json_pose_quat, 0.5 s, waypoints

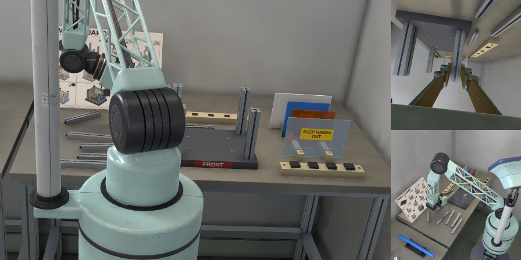R 615 -98 158, -1 -94 -34, 100 -1 0, 29. Base. Camera -1125 38 888, 89 -12 -44, -8 -99 9
{"arm": {"position": [0.615, -0.098, 0.158], "rotation": [0.404, 0.581, 0.577, -0.407], "gripper": 0.029}, "base": [0.000, 0.000, 0.000]}

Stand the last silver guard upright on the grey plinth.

{"arm": {"position": [0.615, -0.097, 0.157], "rotation": [0.398, 0.581, 0.582, -0.407], "gripper": 0.046}}
